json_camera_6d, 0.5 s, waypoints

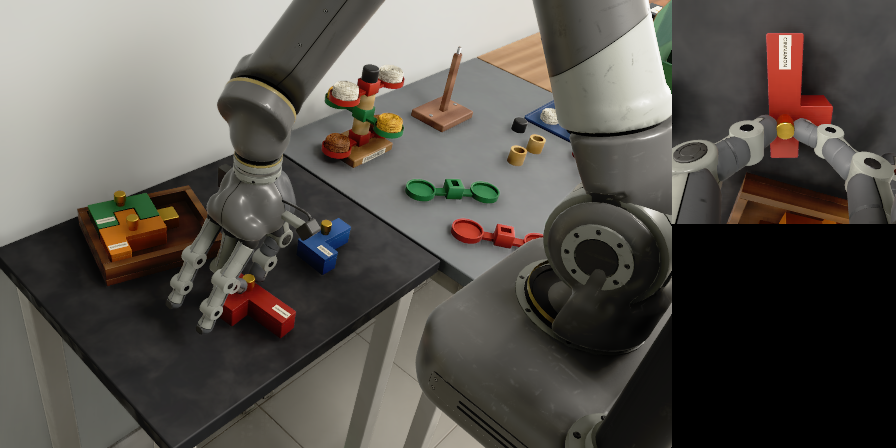R -122 72 934, -14 78 61, -65 40 -65, 11, tips 0 -17 175, 30 105 171, 0 17 177, -30 106 171. Camera 706, 13 -78 -61
{"arm": {"position": [-0.122, 0.072, 0.934], "rotation": [0.748, 0.486, -0.453, -0.650, 0.396, -0.649], "gripper": 0.011, "thumb": [0.000, -0.017, 0.175], "index": [0.030, 0.105, 0.171], "middle": [0.000, 0.017, 0.177], "ring": [-0.030, 0.106, 0.171]}}

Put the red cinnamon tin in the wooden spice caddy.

{"arm": {"position": [-0.136, 0.018, 0.917], "rotation": [0.491, 0.591, -0.640, -0.860, 0.213, -0.463], "gripper": 0.000, "thumb": [0.000, 0.004, 0.166], "index": [0.030, 0.095, 0.176], "middle": [0.000, -0.016, 0.161], "ring": [-0.030, 0.098, 0.175]}}
